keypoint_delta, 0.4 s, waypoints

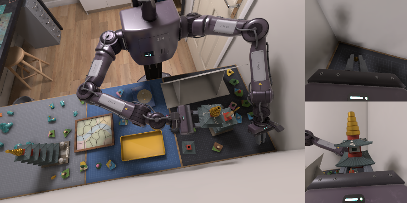R 182 578 162, 100 0 5, 5 0 -100, 35. L 520 856 105, 23 75 -62, -94 0 -35, 13. Base. Camera 897, -7 92 38, 100 8 0

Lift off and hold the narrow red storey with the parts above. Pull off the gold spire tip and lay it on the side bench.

R500499501502500465498500535 L500521500489501495513501504 B500500500
